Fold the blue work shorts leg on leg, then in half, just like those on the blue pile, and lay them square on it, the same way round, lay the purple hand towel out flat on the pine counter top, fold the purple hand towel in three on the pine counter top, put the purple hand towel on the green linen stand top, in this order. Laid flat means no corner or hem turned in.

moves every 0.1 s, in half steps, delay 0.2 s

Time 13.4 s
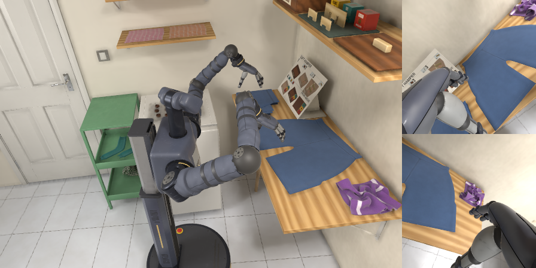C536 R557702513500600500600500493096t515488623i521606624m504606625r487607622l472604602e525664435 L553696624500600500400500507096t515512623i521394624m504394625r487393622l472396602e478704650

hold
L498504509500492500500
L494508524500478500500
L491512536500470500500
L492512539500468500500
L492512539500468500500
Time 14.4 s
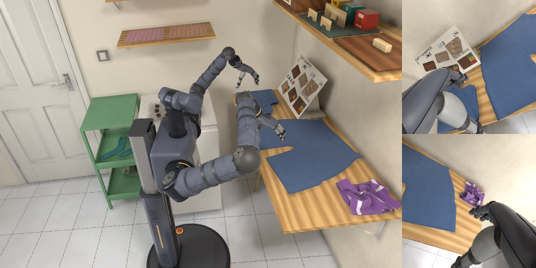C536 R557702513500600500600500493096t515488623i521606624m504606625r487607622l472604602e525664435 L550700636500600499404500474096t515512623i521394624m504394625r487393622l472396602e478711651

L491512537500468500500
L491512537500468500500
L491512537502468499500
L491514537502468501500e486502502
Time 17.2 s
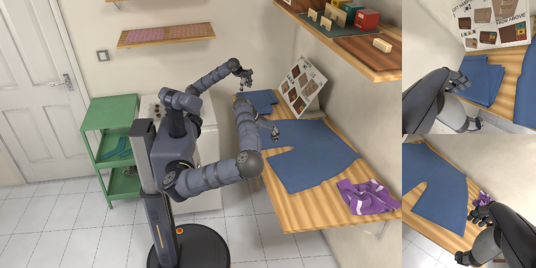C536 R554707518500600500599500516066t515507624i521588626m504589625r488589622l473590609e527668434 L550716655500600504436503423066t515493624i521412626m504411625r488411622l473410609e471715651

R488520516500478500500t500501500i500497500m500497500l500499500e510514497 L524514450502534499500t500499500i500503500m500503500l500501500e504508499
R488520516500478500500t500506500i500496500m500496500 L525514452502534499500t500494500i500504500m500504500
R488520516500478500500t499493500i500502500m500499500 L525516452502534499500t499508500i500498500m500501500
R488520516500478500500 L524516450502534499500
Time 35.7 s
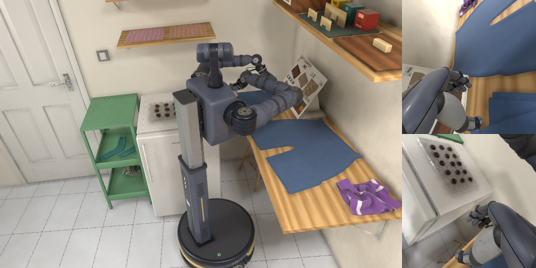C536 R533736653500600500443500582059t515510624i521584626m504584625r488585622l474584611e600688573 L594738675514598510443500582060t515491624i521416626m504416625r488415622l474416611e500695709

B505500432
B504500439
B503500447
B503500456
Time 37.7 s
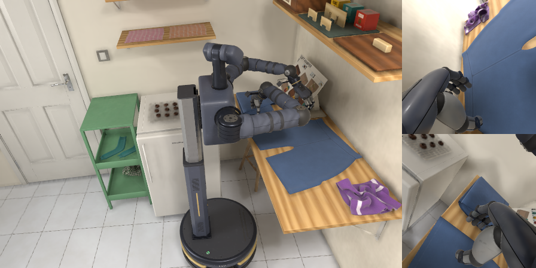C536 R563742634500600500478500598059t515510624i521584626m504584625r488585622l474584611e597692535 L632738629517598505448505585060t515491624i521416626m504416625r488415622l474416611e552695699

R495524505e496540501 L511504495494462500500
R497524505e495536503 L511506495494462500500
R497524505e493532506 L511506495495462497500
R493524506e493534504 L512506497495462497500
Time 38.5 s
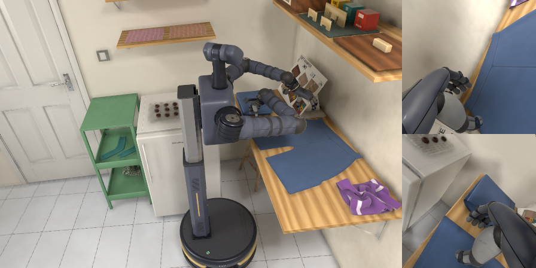C536 R561753636500600501477499597059t515510624i521584626m504584625r488585622l474584611e595705537 L636741627517598505411513543060t515491624i521416626m504416625r488415622l474416611e555697697

R495524505e490532503 L514508498493462498500
R495524505e488534503 L512508499493464498500
R495524505e488534501 L513508501495464497500
R495524505501498502500e488532501 L515506500495462497500
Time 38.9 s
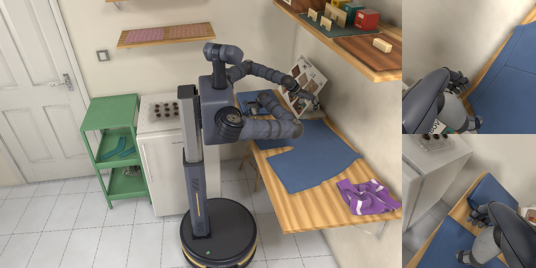C536 R560758637500600501477499597059t515510624i521584626m504584625r488585622l474584611e593712538 L640742627516599505402515516060t515491624i521416626m504416625r488415622l474416611e559700694

R495526503e488530501 L515508500496462499500
R495524503e486530502 L515510500496462499500
R493524506 L515510500495462497500
R495522505 L515510502495462497500
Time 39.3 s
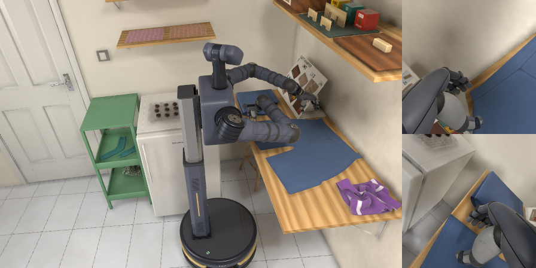C536 R559764638499600501476499597059t515510624i521584626m504584625r488585622l474584611e590719538 L643744627516599505402517488060t515491624i521416626m504416625r488415622l474416611e564703689

R497514503 L515510502495464497500e526508472
R498504501502500499500 L515510502495464497500
L515510502495462497500
L515512502494462500500
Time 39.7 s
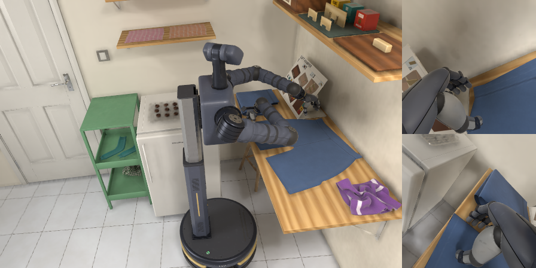C536 R558768639499600501476499597059t515510624i521584626m504584625r488585622l474584611e588723539 L646746628516598506410517460060t515491624i521416626m504416625r488415622l474416611e570705683

L516512504494462500500
R500500500 L514512505495462497500
L514512505495464497500
L514512505495464497500e522506465
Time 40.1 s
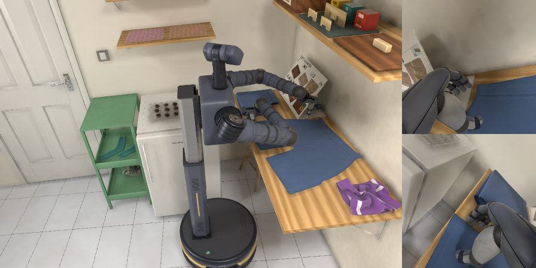C536 R558768639500600502476498597059t515510624i521584626m504584625r488585622l474584611e588723539 L649749628516599506425516436060t515491624i521416626m504416625r488415622l474416611e575708676

L514512505495462497500
L513512503495462497500
L514514505495462497500
L514514505495462497500
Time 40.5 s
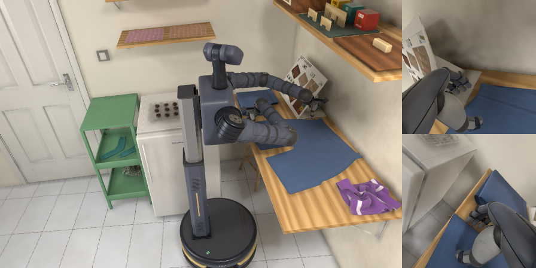C536 R558768639500600502476498597059t515510624i521584626m504584625r488585622l474584611e588723539 L652751629516598506443515419060t515491624i521416626m504416625r488415622l474416611e580710668

L512516505493464498500
L512516505493464498500
L512516507495462497500
L512516505495462497500
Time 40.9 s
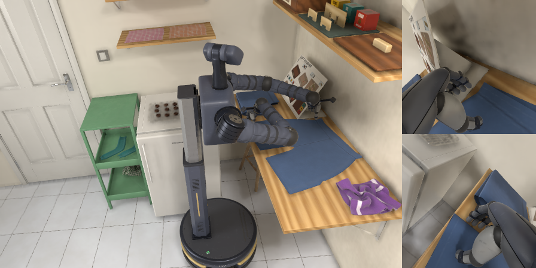C536 R558768639500600502476498597059t515510624i521584626m504584625r488585622l474584611e588723539 L655754631516598506471511405060t515491624i521416626m504416625r488415622l474416611e583713660

L512516505495464497500e514500461
L512518505496466499500e513498461
L510518506498478499500e509500473
L510518506
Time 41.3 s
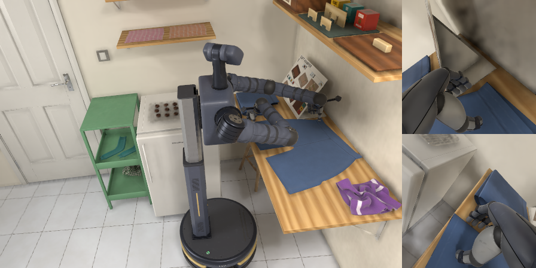C536 R558768639500600502476498597059t515510624i521584626m504584625r488585622l474584611e588723539 L658758632516598507499507400060t515491624i521416626m504416625r488415622l474416611e586715652

L510516508
L508518508
L508520506
L507522504
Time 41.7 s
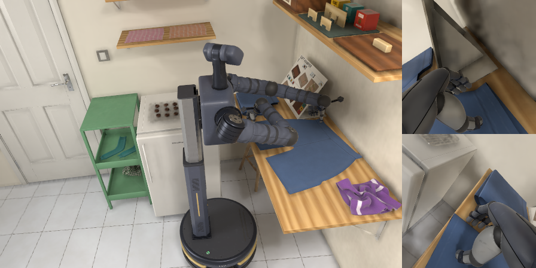C536 R558768639500600502476498597059t515510624i521584626m504584625r488585622l474584611e588723539 L660762633516598507509506401060t515491624i521416626m504416625r488415622l474416611e587715648

L505522505
L505520505
L503512503
hold
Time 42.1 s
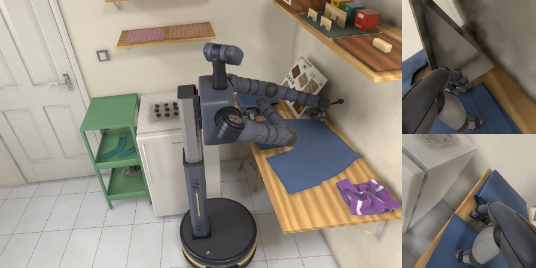C536 R558768639500600502476498597059t515510624i521584626m504584625r488585622l474584611e588723539 L662767635516598507509506401060t515491624i521416626m504416625r488415622l474416611e587717646

hold
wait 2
L500500500
R502500499 L501500498
hold
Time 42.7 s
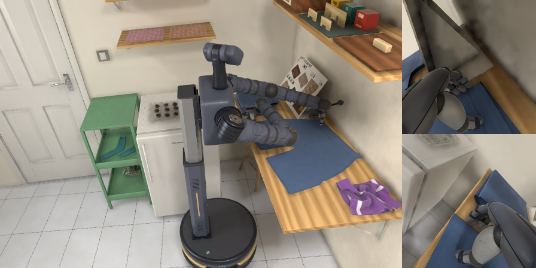C536 R558768639500600502476498597059t515510624i521584626m504584625r488585622l474584611e588723539 L662768635516598507508506401060t515491624i521416626m504416625r488415622l474416611e587717646

hold
R499500498
hold
L500500500
R500506500 L500506500
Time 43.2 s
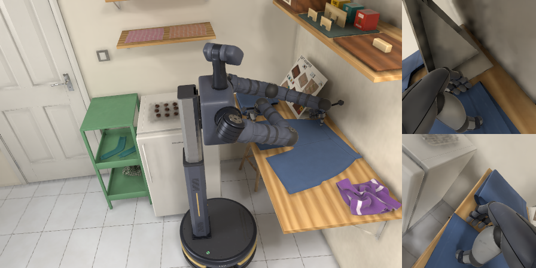C536 R559768639500600502476498597059t515510624i521584626m504584625r488585622l474584611e588723539 L662768635516598507508506401060t515491624i521416626m504416625r488415622l474416611e587717645

R499512498 L499514498
R499514498 L499518498
R501514498 L499516498
R501512498 L499512498
R499508498 L500512500
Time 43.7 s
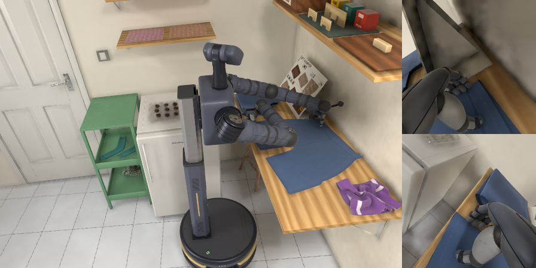C536 R559770639499600502476498597059t515510624i521584626m504584625r488585622l474584611e588724538 L662771635516598507508506401060t515491624i521416626m504416625r488415622l474416611e586718645

R500506500
R500508500t501499500
R502510499 L500510500
hold
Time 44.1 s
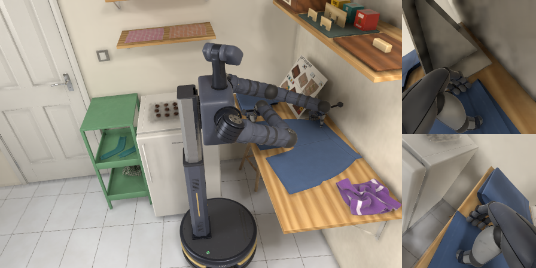C536 R559772639500600502476498597059t514510624i521584626m504584625r488585622l474584611e587725538 L662771635517598507508505401059t515490624i521416626m504416625r488415622l474416611e586719644

R502508499t502500501
Rt503499501
L500512500t500501501
hold
R502506499 L500510500
Rt503500500 Lt500502500
Rt504500500
hold
Lt500502500
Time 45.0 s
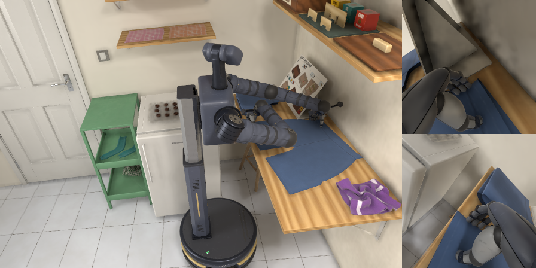C536 R559772639500600501476499597060t514509625i521584626m504584625r488585622l474584611e587725539 L662771635517598506508505400059t515490625i521416626m504416625r488415622l474416611e586719645

hold
R501506498t502504500i500497500m500496500r500496500 Lt500498500i500503500m500504500r500504500
R501508496t501505500i500496500m500495500r500495500l499502499 L501510498t500496500i500504500m500505500r500505500l499498499
R503508495i500496500m500495500r500495500l499502499 L501512496i500504500m500505500r500505500l499498499
R502508493t501505500i500495500m500495500r500495500l499503498 L501510496t500496500i500505500m500505500r500505500l499497498
R502508493t501505500i500495500m500495500r500495500 L501510496t500496500i500505500m500505500r500505500l499497498
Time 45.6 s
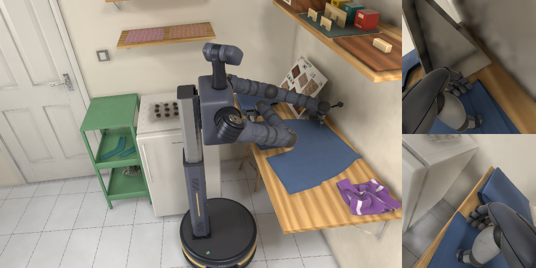C536 R559772638500600502476498597055t514511624i521581626m504580625r488581622l474583611e588725538 L662771634517598506508505400054t515488624i521419626m504420625r488419622l474417611e586719644

R503508495t501505500i500495500m500495500r500495500l499504498 L501512496t500496500i500505500m500505500r500505500l499496498
R505508495i500494500m500495500r500495500l499508498 L501512496t500496500i500506500m500505500r500505500l499492498
R504508493t501504501i500494500m500495500r500495500 L501510496t500496500i500506500m500506500r500505500
R504508493t501504501i500494500m500495500r500495500 L501510496t500496500i500506500m500506500r500505500
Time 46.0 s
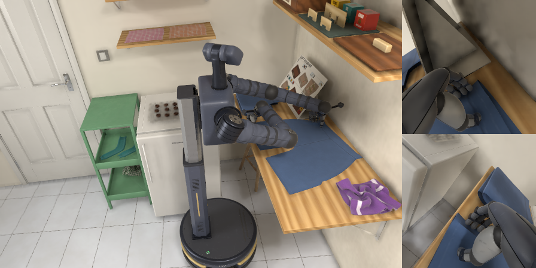C536 R559772637500600502476498597045t514515624i521575626m504574625r488575622l473583611e588725537 L662771633517598507508505400044t515484624i521424626m504425626r488425622l473417611e587719643

R503508495t501504500i500494500m500495500r500495500 L501510496t500496500i500506499m500506499r500505500
R503508495t501505500i500494500m500495500r500495500 L501510496i500506499m500506499r500505500
R502508493t501505500i500494500m500495500r500495500 L501510496t500497500i500505500m500506500r500505500
R504508493i500493500m500494500r500495500 L501510496t500497500i500504500r500505500
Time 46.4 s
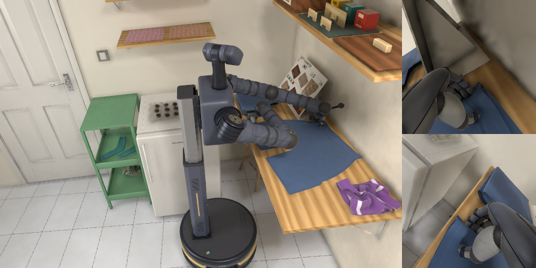C536 R559772636500600502476498597033t514520624i521567626m504568626r488569622l472590609e588725536 L662772632517598507508506401033t515479624i521432625m504431625r488431622l472410609e587719642

R505508495t501505500i500493500m500494500r500495500 L501510496i500504500m500505500r500505500
R505510495t501504500i500493500m500494500r500495500 L500510494t500497501i500505500m500506500r500505500
R502510493t501505500i500493499m500494499r500495500 L502510493r500505500
R502508493i500493499m500494499r500495500 L503512495t499497500i500505500m500505500r500505500
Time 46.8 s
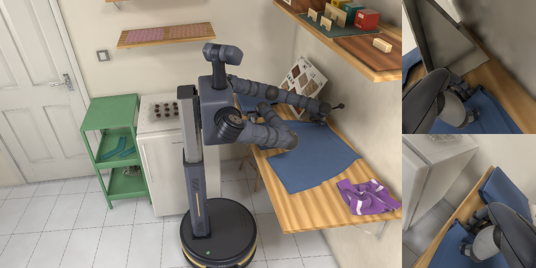C536 R559772635500600502476498597021t514525624i521559626m504561626r488562622l472590609e588725535 L662772631516598507508506401023t515476624i521438625m504437625r488437622l472410609e587719641

R504508493t501504500i500493500m500495500r500494500 L501512496t499496500i500505500m500506500r500505500
R505510495t502504500i500495500m500495500r500494500 L501510496i500505500r500506500
R505510495t501504500i500495499m500495500r500494500 L502510493t500497500i500505500m500505500r500506500
R502508493t501504500i500496499m500495500r500494500 L502512493t500496500i500505500m500505500r500506500
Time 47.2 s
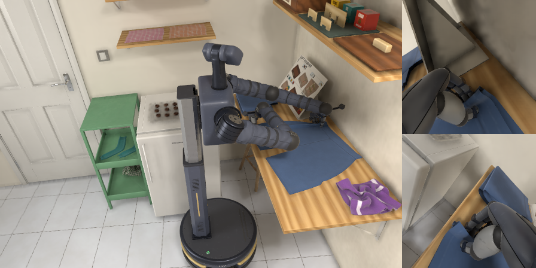C536 R560772633500600502476498597008t514530624i521552626m504555625r488556622l472590609e589725533 L662772629516598507508506401012t515471624i521444625m504444625r488444622l472410609e587719640

R504508493t501504500i500497499m500495500r500494499 L502512493i500506500m500505500r500506499
R504510493t501504500m500495500 L500512494t500496500i500506499m500501500r500505499
Rt501504500 L500512494t500495500i500506498
Rt501501500i500499499m500498499r500499500 L502512493t499499500i500503499m500501500
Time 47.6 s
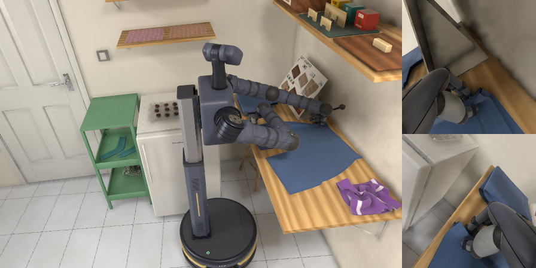C536 R560772633500600502476498597002t514533624i521549625m504550626r488548622l472590609e589725532 L663771629516598508509506401005t515468625i521448626m504448626r488450622l472410609e588718639

Rt503515495i499491496m501495497 Lt501486495i499510496m500505498
Rt504528489i498484493m501491495l500499500 Lt502472488i498518492m501510496l500501500
R503508497t506537481i497478489m501488493l500498501 L501510498t504463482i497523489m501512494
Lt504464482l500502501
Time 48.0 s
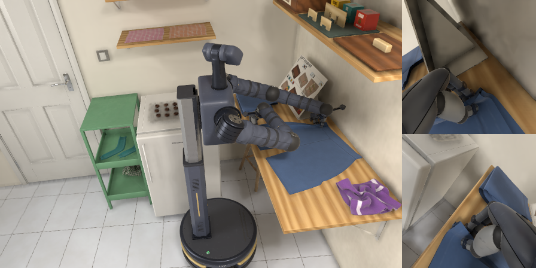C536 R560772632500600502476498597000t514534624i522549625m504549626r488547622l472590609e589725532 L663772628516598508509506401003t516467624i521449626m504448625r487451622l472410609e588718638

Rt506536482l500498501 L501510502l500503501
R502508499l500499500 Li497523488l500502501
Rm501487493 Lt504463481m501512494
R502510499t506536482l501501500 Ll501499500
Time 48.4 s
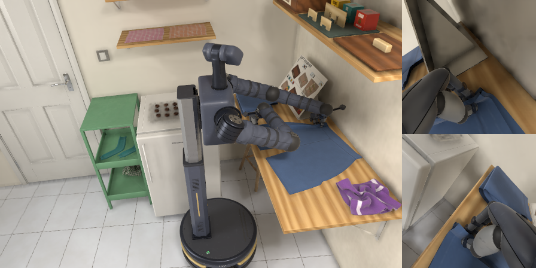C536 R560772632500600502476498597000t514535624i521548625m505549626r488547622l472588610e589725531 L663772628516598508508506401002t516466624i521450626m504449625r487452622l472413610e588718638

hold
Ll501499500
Ri497478489
Rm503489494
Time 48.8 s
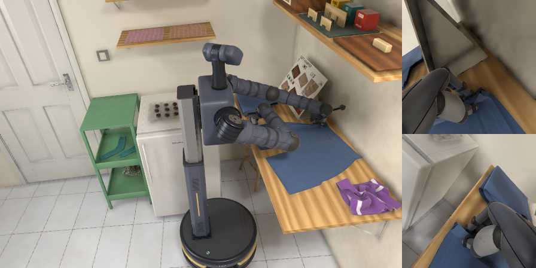C536 R560772632500600502476498597000t514535624i521549625m502548625r488547622l473588610e589725531 L662772628516598508508506401002t516466624i522450626m506449625r488452622l472412610e588719638

R502504499t506536482 L502508499
R503476497501500502500t506537482 L502496499
R504446493503502503500m502488493 L503480497501500498500
R503426489505502503500t506537481 L503468495
R503422481504500501500 L501462489501498496500
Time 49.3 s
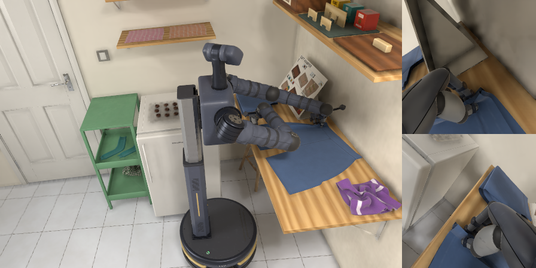C536 R560770632499600502476498597000t514535624i522548625m504548626r488547622l473588609e590725531 L662771628516598507508506401002t516466624i522450626m506449626r487451622l472412609e588718638

R505424474504500501500 L502462485501498496500
R506426469504500501500m503489494 L504466482503500497500
R509430464507500502500 L506470482503500497500
R512432458 L505470480
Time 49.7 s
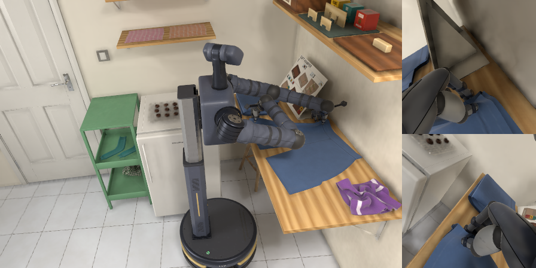C536 R561754628498600506477494597000t514536624i522548625m502547626r488547622l473588609e593718527 L663764626519598508509507401002t516466624i522450626m506449626r487452622l472412609e588716639

R512436451504500501500 L505470474501500498500e508476483
R511438447504500501500 L505472472501500496500e510470485
R513444441505500503500 L507474471501500496500e509474481
R517448438505498503500 L508476469501500498500
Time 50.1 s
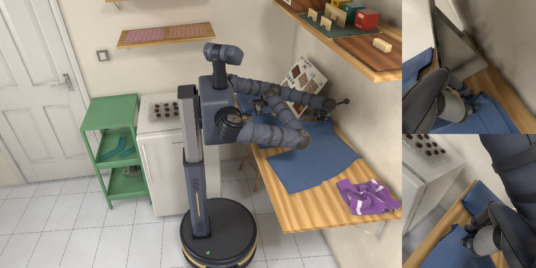C536 R564741621498600509477490597000t514536624i522548625m503548626r488547622l473588609e596712518 L664758622520597510509508401002t516466624i522450626m506449626r488452622l472412609e590712635

R517454433505498503500e498478428 L507478465501500498500
R516458429504500501500 L509480463501500496500
R517462425504500501500 L509484463501500496500
R517468423505500503500 L508486461501500498500
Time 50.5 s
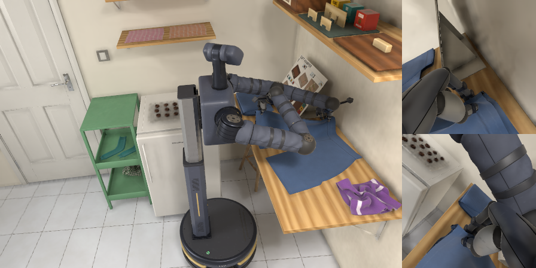C536 R567729608496599514477486596000t514536624i522548625m503548626r488547622l473588609e597708504 L666753616522597511510509401002t516466624i522450626m506449626r488452621l472412609e592708630

R518474421505500503500 L508488461501500498500e503476456
R520480418504500501500 L510490458503500495500e502470452
R520486418504500501500 L510492458e496476445
R519490423505500503500 L508494461501500496500e493484444
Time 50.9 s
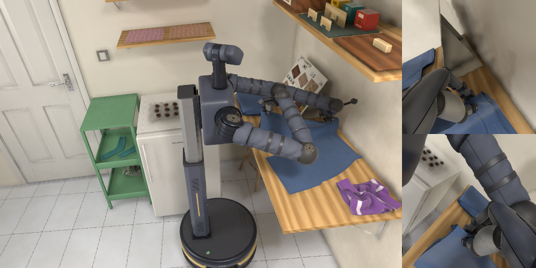C536 R571721590495598518477481595000t514536624i522548625m503548626r488547622l473588609e592707485 L668749606525596512510510401002t516466624i522450626m506449626r488453621l472412609e592704620

R512494451 L504496476
R504498484 L502498493
hold
L502502506
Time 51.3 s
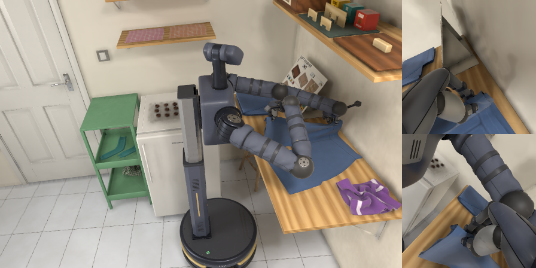C536 R575718574495597522478477595000t514536624i522548625m503548626r488547622l473588609e583708469 L669747598527595513510511401002t516466624i522450626m506449626r488453621l472412609e591700610

hold
hold
hold
hold
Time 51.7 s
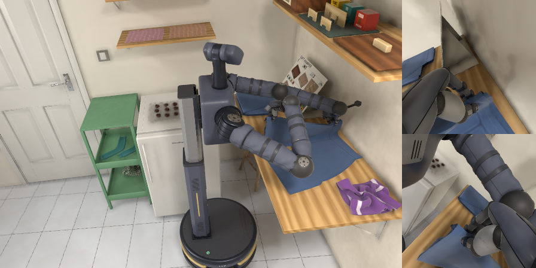C536 R575719575494597522477478595000t514536624i522548625m503548626r488547622l473588609e583708469 L670748599527595513510510401002t516466624i522450626m506449626r488453621l472412609e591700610

hold
hold
hold
hold
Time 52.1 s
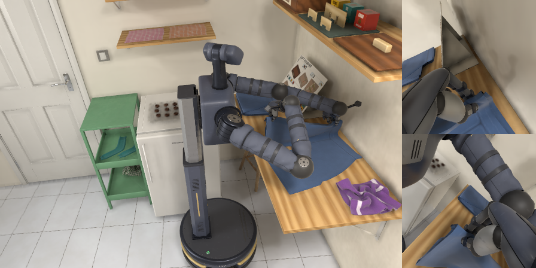C536 R575719575494597522477478595000t514536624i522548625m503548626r488547622l473588609e583708469 L670748599527595513510510401002t516466624i522450626m506449626r488453621l472412609e591700610

hold
hold
hold
hold
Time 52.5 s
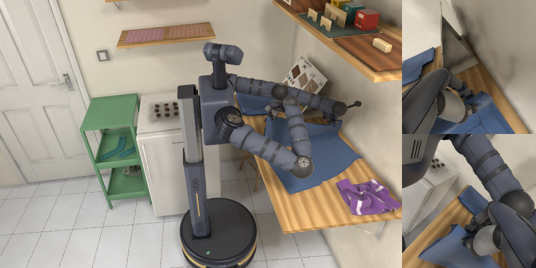C536 R575719575494597522477478595000t514536624i522548625m503548626r488547622l473588609e583708470 L670748599527595513510511401002t516466624i522450626m506449626r488453621l472412609e591700610

hold
hold
hold
hold
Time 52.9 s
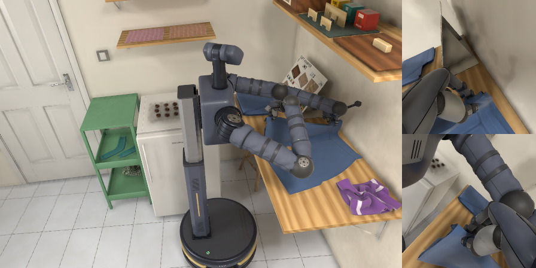C536 R575719575494597522477478595000t514536624i522548625m503548626r488547622l473588609e583708470 L670748599527595513510511401002t516466624i522450626m506449626r488453621l472412609e591700610

hold
hold
hold
Rm502488493
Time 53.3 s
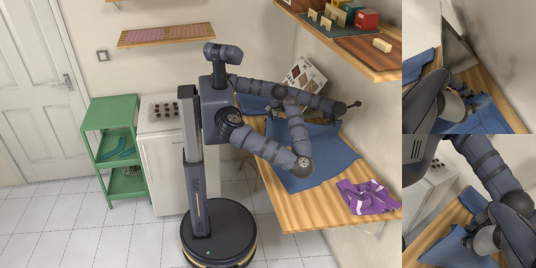C536 R575719575494597522477478595000t514536624i522548625m503548626r488547622l473588609e583708470 L670748599527595513510511401002t516466624i522450626m506449626r488453621l472412609e591700610

hold
hold
hold
hold
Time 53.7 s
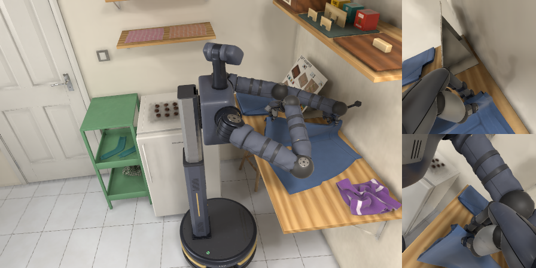C536 R575719575494597522477478595000t514536624i522548625m504548626r488547622l473588609e583708470 L670748599527595513510511401002t516466624i522450626m506449626r488453621l472412609e591700610

hold
hold
hold
hold
